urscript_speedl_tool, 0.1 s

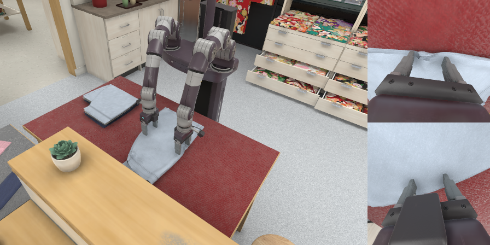R -133 891 977, 0 100 -1, -59 -1 -81, 70. L 43 891 851, 0 100 0, -59 0 -80, 70. Base. Camera 907, 3 65 76, 100 -5 0

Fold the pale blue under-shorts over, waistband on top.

speedl(in_tool([-0.001, 0.004, 0.001, 0.00, 0.00, 0.00]), a=5) # right
rq_move(84) # right
speedl(in_tool([0.000, 0.000, 0.000, 0.02, 0.01, 0.00]), a=5) # left
rq_move(83) # left
set_base([0.000, 0.000, 0.00])
